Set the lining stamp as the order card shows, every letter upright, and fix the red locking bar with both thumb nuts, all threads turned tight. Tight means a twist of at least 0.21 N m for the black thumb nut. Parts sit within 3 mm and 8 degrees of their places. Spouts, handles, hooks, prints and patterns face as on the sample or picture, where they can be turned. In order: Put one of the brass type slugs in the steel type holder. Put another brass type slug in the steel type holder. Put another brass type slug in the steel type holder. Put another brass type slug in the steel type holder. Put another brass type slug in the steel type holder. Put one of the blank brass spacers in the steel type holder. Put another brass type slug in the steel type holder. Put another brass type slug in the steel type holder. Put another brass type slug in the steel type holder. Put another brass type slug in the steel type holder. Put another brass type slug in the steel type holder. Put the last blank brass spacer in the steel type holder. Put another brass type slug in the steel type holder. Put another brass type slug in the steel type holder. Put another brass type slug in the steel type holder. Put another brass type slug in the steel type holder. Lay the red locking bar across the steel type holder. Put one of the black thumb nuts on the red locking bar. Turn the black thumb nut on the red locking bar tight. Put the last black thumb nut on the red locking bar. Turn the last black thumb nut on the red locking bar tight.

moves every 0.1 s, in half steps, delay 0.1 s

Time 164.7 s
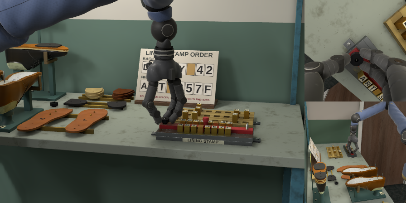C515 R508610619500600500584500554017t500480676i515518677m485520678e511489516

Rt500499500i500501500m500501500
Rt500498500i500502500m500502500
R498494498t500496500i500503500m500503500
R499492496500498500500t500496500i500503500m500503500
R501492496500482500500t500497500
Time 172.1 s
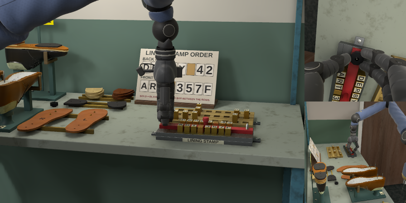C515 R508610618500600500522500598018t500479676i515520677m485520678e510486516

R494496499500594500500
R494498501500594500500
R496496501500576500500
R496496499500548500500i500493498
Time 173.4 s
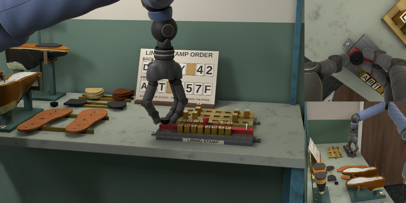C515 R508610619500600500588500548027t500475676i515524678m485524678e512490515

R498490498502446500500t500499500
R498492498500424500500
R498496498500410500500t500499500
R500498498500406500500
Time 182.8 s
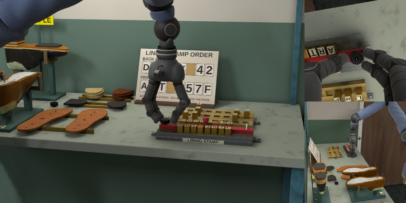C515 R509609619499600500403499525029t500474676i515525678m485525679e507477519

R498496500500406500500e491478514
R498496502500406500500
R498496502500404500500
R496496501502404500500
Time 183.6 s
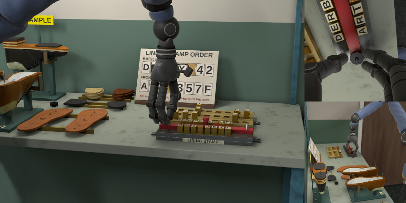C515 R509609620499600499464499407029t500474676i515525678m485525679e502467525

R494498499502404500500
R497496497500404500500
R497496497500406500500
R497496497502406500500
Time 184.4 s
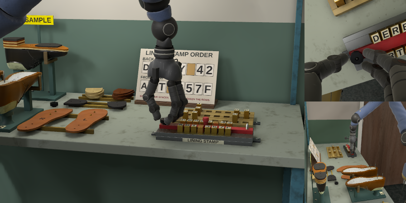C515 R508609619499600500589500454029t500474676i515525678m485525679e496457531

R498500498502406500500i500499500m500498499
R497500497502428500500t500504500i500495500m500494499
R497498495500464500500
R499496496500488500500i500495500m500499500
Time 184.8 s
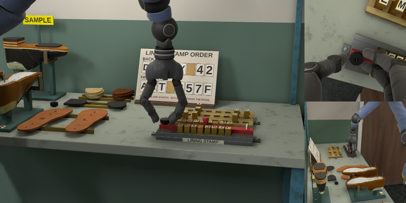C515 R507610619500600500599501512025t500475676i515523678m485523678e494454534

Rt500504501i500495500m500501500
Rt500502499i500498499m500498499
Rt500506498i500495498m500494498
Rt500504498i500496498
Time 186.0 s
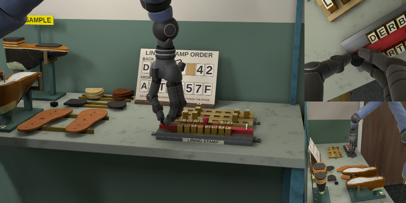C515 R508610620499600501576501435016t500480675i515516677m485523678e498460529

hold
Ri500496499m500489497
hold
R497498495500502498500t500512496i500491497m500486496
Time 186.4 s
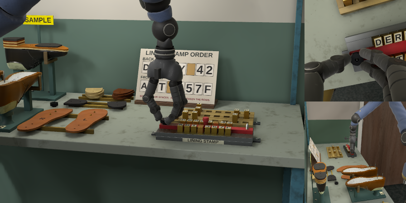C515 R508610620499600501586501450017t500480675i515518677m485521678e497458530

R497498497498514498500t500520491i500485494m500480492
R497498497498524500500t500523490i500483493m500477491
R497498497500528500500t500524489i500483493m500476490
R497498495500528500500
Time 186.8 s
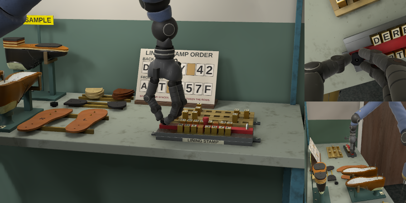C515 R508610620500600501578501437015t500481675i515515677m485522679e498459529

R497500495500528500500m500475490
R497500497498528500500
R495500495498520500500
R493500494498514500500t500520491i500488495m500473488
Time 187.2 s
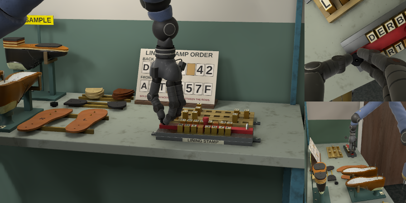C515 R509609620500600501565501424005t500489672i515510675m485522679e498460528

R493504494500510502500i500488495m500476491
R493504494500510502500
R498496498500498498500t500516493i500487495m500475490
hold
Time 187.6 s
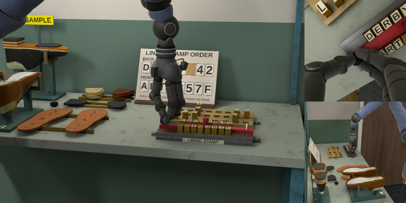C515 R509609620500600502562501421004t500488672i515509675m485521679e498461527

R496498499498498500500
hold
hold
R496500499500506500500
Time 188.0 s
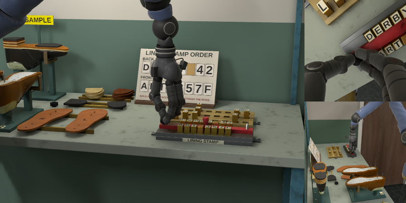C515 R509609620500600501562501422004t500488673i515508675m485521679e498460528

R496500499500510500500
Rt500518492i500488494m500474490
hold
hold
R496500499500508500500
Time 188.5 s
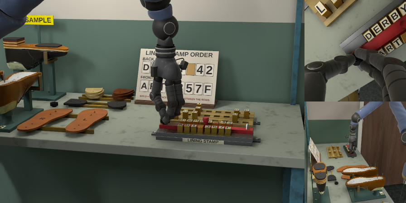C515 R509609620500600501559501419003t500489673i515508676m485522679e499461527

R496500499500512500500
R496500499498508500500t500518491i500487494m500472489
hold
hold
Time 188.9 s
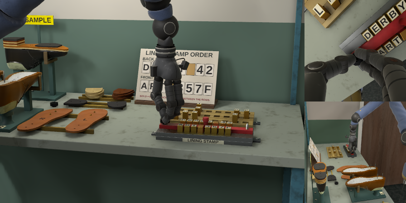C515 R509608620500600501554501416003t500489673i515508676m485522680e499461528

R496500499500506500500
R496500499500510500500
R496500499500508500500
hold
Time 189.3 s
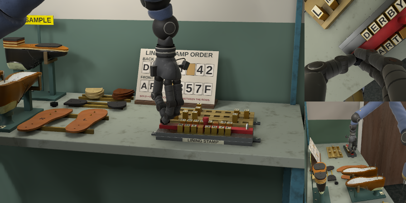C515 R509608620500600501551501414002t500490673i515507676m485522680e499462527

hold
R498496500500500500500
hold
hold
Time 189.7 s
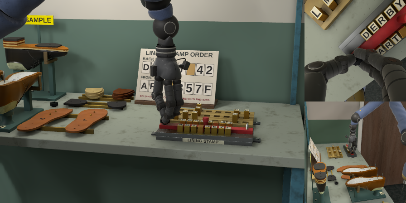C515 R509608620500600501550501414002t500489674i515506675m485521679e499461527

hold
R498496498
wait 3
R496500499
R496502501t500510495i500497498m500482493
Rt500495500i500511501m500495497
Rt500486503i500519503m500504499
Rt500483503i500521503m500504498
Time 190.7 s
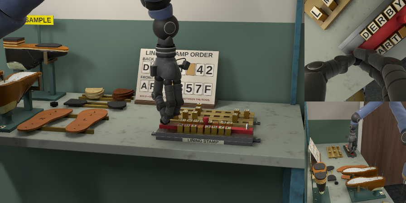C515 R509608620500600501550501414007t500488673i515512676m485522679e499462527

Rt500481504i500514502m500504499
R496500499t500489502i500505501
R495500497500510500500t500498501
R493502494498528502500t500503500
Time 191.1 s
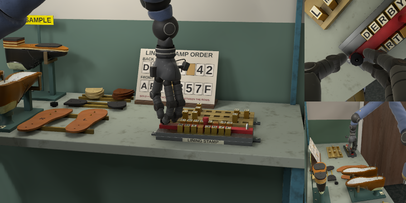C515 R508609620500600501547501412033t500470677i515525678m485526678e499462527

R493504494498552502500m500499500
R497504497500576500500
R500502500500580500500t500505500i500495500m500496500
R500498500500546500500t500505500m500496500
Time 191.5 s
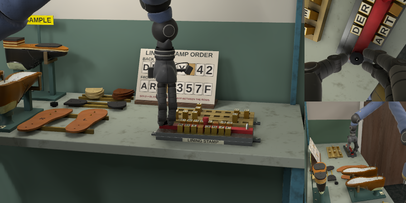C515 R508610620500600500499500400028t500474677i515524678m485525678e502467526

Rt500505500i500495500m500496500
Rt500505500i500499500m500496500
Rt500501499i500498499m500499500
R497498497500498500500t500511495i500490496m500492497
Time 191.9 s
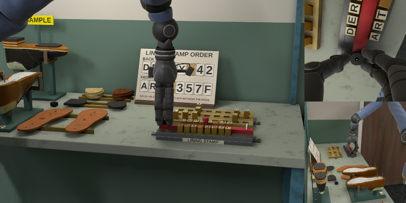C515 R508610620500600500494500400022t500478677i515522679m485522678e502467526

Rt500520491i500482493m500485494
Rt500526487i500478491m500481492
Rt500526488m500482493
Rm500484494
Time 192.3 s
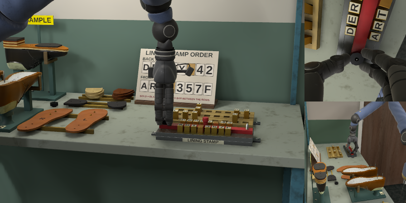C515 R508611620500600500494500400018t500480676i515521678m485519676e502467526

Rt500525489
hold
hold
R498496498500512500500
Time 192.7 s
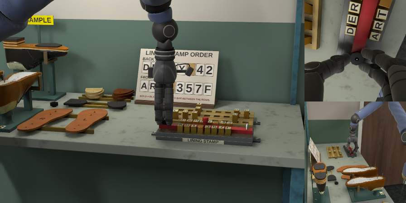C515 R508611620500600499494499400017t500480676i515521678m485518676e502467526

R500496498500524500500
R498496498502528500500
R498494498502528498500t500522490i500481493m500486495
R498496498500528498500t500523490i500480493
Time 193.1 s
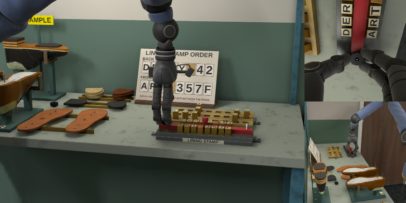C515 R508611620500600500474500403017t500480676i515520678m485519677e503469525

R498496498500530500500t500524489i500479492m500485494
R498494498500530500500
R498496498500530500500
R498496498500528500500
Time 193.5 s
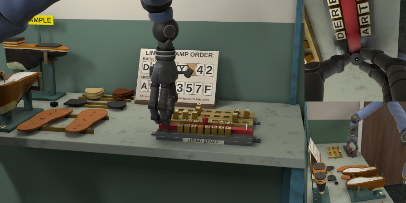C515 R508611620500600500453500412017t500480676i515520678m485519677e504470524

R498496498500528500500
R498496498500530500500
R498496498500530500500
R498496498500530500500
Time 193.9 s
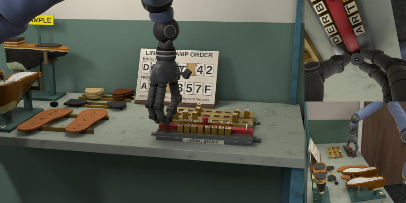C515 R509611620499600500435499424017t500480676i515520678m485519677e505472523

R497496497500530498500
R497496497500528498500
R497496497500526500500
R497496497500516500500
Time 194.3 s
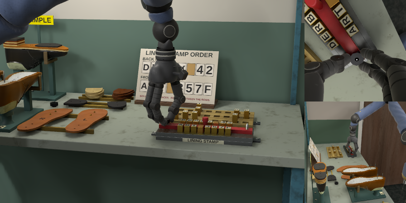C515 R509611620500600500420500440017t500480676i515520678m485518677e505473522

R497496497500506500500
hold
hold
R497496495500540500500
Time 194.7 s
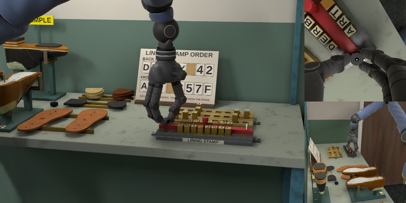C515 R509611620500600500418500442017t500480676i515520678m485518677e505473522

R499496496500580500500
R498496498500500500500m500488495
Rt500526488m500490496
hold
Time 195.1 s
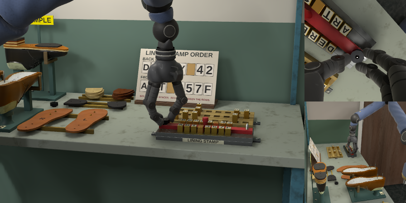C515 R508611621500600501412500452014t500481676i515524679m485511674e506475522

hold
hold
R498496498500500500500
hold
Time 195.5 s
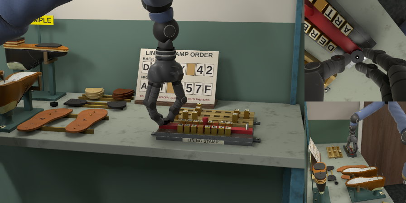C515 R508611621499600500411500454014t500481676i515524679m485511674e506475522

hold
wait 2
R498496500500500500500
hold
hold
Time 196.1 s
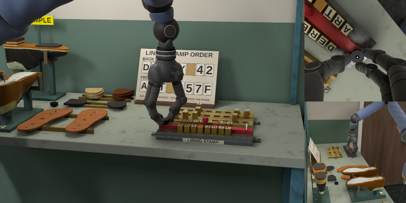C515 R508611621499600500411499454014t500481676i515524679m485511674e506475522

hold
R499496494500496498500t500516493i500482494m500494498
R500498492500494498500t500504499i500496499m500499500
R500498492t500499500i500501500m500501500
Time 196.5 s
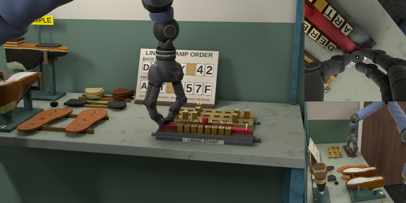C515 R508611621499600500412500452015t500480676i515525679m485511674e506475522

Rt500498500i500502500m500503500
Rt500497500i500503500m500504500
hold
Ri500502500
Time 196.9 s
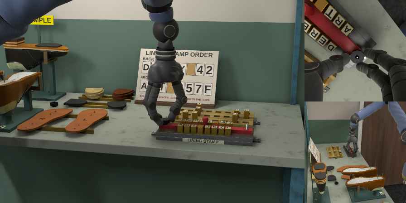C515 R509611621500600500412500452022t500477676i515528679m485514674e506475522

R500494492500488498500i500500499m500502501
R500492490498470498500i500499500
R500492490498446500500t500500499
R499494494498422500500
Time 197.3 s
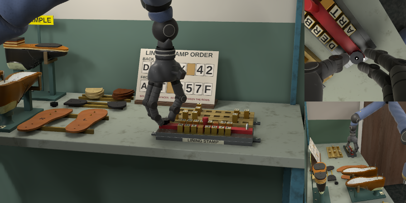C515 R508610620500600500425500434023t500476676i515528679m485516674e505472522

R499498494498408498500m500501500
R499500494500402498500m500501500
R499502496500410500500t500502501i500492499m500508504
R500500498500442500500t500498501
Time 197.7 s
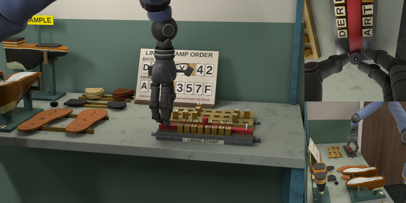C515 R508610619500600500484500401023t500476676i515526679m485516674e503468525

R500498498500474500500i500492499
Rt500498500i500493499
Ri500494499
Rt500505498i500496498m500496499
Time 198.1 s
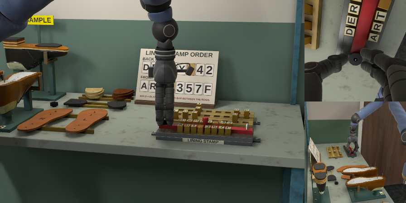C515 R508610619500600500496500400025t500474677i515519679m485523678e502467525

Rt500512496i500492496m500491497
Rt500513496i500491496m500490497
Ri500490497m500493498
Rt500513496i500488496m500492498
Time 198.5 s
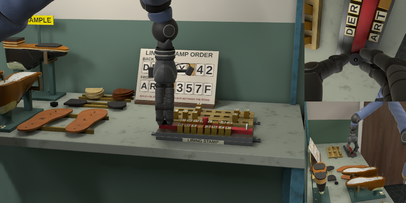C515 R508610619500600500496500400019t500477676i515518678m485519677e502467525

Rt500516495i500486495m500490497
Rt500517494i500485494m500489496
Rt500518493i500484494m500488496
R497496497500502500500
R498496498500514500500
R498496500500524500500t500519492i500483493m500487495
R498496500500528500500t500517493i500484494m500488495
